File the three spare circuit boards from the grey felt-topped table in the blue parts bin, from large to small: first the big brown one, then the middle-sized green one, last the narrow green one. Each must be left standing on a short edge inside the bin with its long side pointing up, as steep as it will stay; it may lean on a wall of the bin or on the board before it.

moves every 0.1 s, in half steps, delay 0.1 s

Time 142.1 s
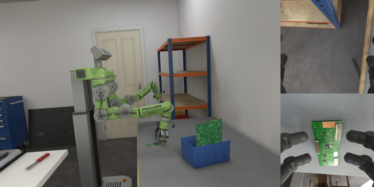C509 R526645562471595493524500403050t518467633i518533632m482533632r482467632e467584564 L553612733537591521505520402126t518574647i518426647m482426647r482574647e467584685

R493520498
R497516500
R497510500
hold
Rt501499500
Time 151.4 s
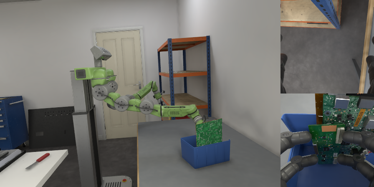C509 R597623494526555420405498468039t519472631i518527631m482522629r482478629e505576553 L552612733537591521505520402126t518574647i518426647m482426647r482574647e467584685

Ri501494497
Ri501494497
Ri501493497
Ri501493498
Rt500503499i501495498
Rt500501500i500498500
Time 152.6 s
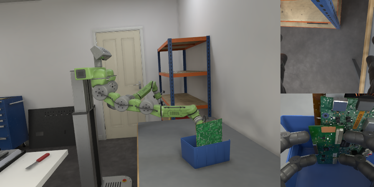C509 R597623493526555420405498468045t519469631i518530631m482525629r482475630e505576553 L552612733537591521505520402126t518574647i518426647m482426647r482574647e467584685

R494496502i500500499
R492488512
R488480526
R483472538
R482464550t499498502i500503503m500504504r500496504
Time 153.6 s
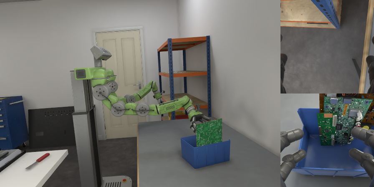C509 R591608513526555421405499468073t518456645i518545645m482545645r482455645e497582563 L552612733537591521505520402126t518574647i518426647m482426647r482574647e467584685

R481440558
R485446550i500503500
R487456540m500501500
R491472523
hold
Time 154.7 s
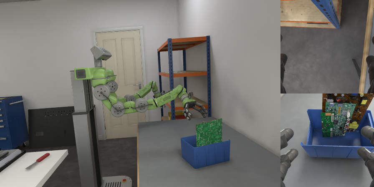C509 R586592529526555420405498468099t518443647i518558646m482557647r482443646e495577571 L552612733537591521505520402126t518574647i518426647m482426647r482574647e467584685

hold
hold
hold
hold
hold
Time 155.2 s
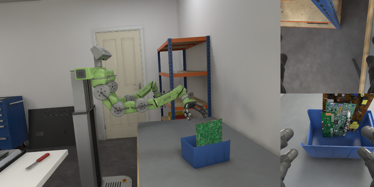C509 R586592529526555420405498468099t518443647i518558646m482557647r482443646e496577570 L552612733537591521505520402126t518574647i518426647m482426647r482574647e467584685

hold
hold
hold
hold
hold
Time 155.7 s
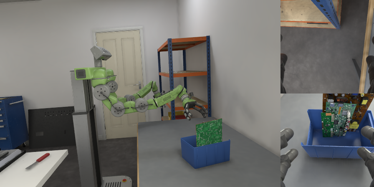C509 R586592529526555420405498468099t518443647i518558646m482557647r482443646e496577570 L552612733537591521505520402126t518574647i518426647m482426647r482574647e467584685

done
